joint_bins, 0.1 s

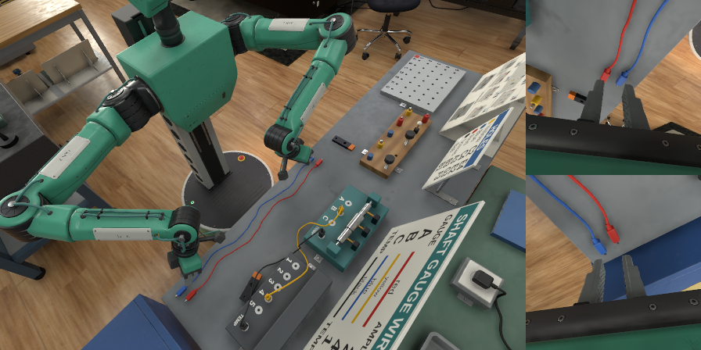R joints 105 67 -114 113 70 -94 -28, 529 -464 916, 7 -44 -90, 95 -23 19, 23. L joints 103 13 -110 100 93 -97 9, 534 63 917, 7 44 -90, -96 -21 -17, 24. Torso joints 580. Base. Camera 903 -407 1726, -45 34 -82, 73 67 -11

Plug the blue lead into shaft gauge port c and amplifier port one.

126 125 124 129 124 124 121 53 127 126 124 127 130 125 119 55 128 128 128 128
